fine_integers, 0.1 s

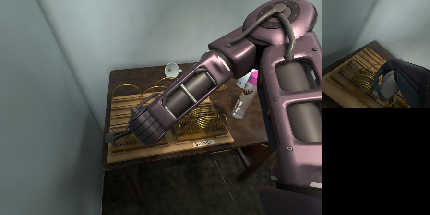R 428 -3 844, 10 8 -99, 100 -1 10, 0, tips 15 32 90, 16 43 91, 5 38 53, -8 34 48, -18 34 44. Base. Head -12 46. Camera 130 -18 1245, 68 -14 -72, -20 -98 0
42771,-271,84435,22139,22060,1999,0,1463,3234,8981,1627,4280,9126,526,3769,5303,-825,3412,4774,-1805,3389,4356,0,0,0,-2032,7973

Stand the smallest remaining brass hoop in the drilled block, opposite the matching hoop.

42854,-272,84103,22148,22054,2003,0,1651,4236,8384,1776,3342,8416,526,3770,5294,-832,3425,4747,-1774,3393,4356,-2,-3,1,-2015,7965
